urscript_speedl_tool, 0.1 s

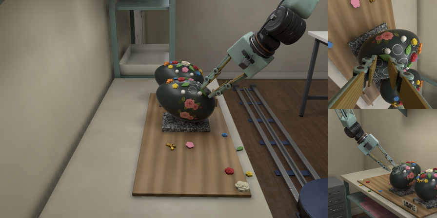R 172 394 1013, -54 73 42, -63 -68 38, 31. Base. Camera 1446, 0 43 90, 100 1 0

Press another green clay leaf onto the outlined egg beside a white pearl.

speedl(in_tool([0.010, -0.004, 0.003, -0.19, -0.11, 0.29]), a=5)
rq_move(211)
set_base([0.000, 0.000, 0.00])
